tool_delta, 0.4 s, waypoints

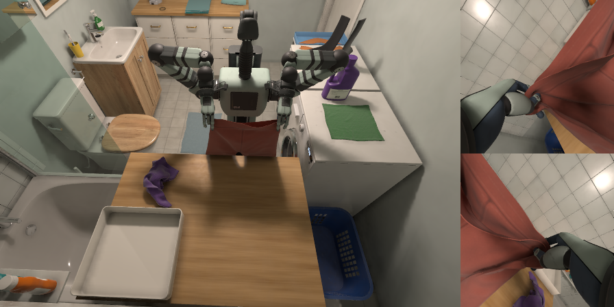R -84 689 656, 0 98 -20, 7 -20 -98, 0, tips 19 57 94, 18 70 108, 4 31 101, -11 56 102. L 209 684 646, -3 98 -20, 13 20 97, 0, tips 20 -58 94, 16 -69 108, 5 -29 99, -10 -56 103. Base. Camera 1821, 0 81 58, 100 0 0

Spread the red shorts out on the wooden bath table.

R500499499500500500501t499514487i499486499m501494495r500500500 L500501499500500500500t499487488i500514499m500502498r500500500 B564500500
